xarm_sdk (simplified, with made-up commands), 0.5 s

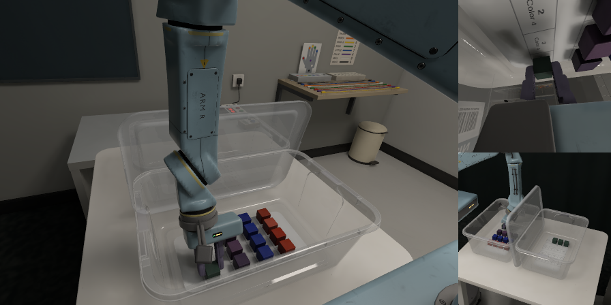R 368 208 33, -35 0 -94, 1 -100 0, 25. Base. Camera 100 298 441, 79 -37 -49, -39 -92 6
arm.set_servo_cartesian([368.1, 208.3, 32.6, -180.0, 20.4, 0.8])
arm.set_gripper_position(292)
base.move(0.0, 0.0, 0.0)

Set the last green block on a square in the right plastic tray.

arm.set_servo_cartesian([363.8, 208.7, 103.3, -180.5, 20.4, 0.6])
arm.set_gripper_position(0)
